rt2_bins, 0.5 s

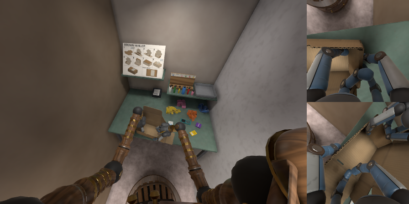R 565 -115 44, 34 56 -75, 90 -43 9, 136, tips 0 -80 179, -13 0 156, 3 75 179, -42 2 177. L 647 47 37, 9 3 -99, -32 95 0, 0, tips 0 25 179, 50 -1 179, 2 27 110, -25 0 179. Base. Head -8 47. Camera 112 -13 972, 67 -10 -74, -14 -99 0

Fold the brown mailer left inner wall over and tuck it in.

0 128 128 128 128 128 128 99 128 128 128 128 128 128 128 128 128 128 128 128 129 129 136 113 136 127 255 128 127 127 120 129 125 128 130 120 128 128 128 128 128 128 128 128
